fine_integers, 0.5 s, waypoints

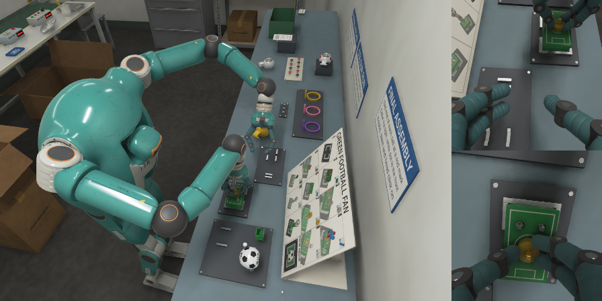R 459 -4 53, 0 0 -100, -99 -16 0, 13, tips 0 -16 144, 12 13 145, -12 15 146. L 518 168 107, 1 -58 -82, -100 -1 0, 37, tips 0 28 145, 12 -26 147, -12 -27 147. Base. Camera 619 -634 936, -20 67 -72, 97 23 -6
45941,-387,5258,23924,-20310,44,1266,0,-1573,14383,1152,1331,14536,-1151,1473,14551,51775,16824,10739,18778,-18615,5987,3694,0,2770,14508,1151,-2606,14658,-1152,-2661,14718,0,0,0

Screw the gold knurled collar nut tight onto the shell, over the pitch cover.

45671,-299,5409,22032,-22289,-29,0,0,1618,12483,1152,-1061,13288,-1152,-1059,13270,51735,16848,10667,18759,-18706,5981,3695,0,2766,14514,1152,-2526,14669,-1151,-2567,14715,-8,52,3
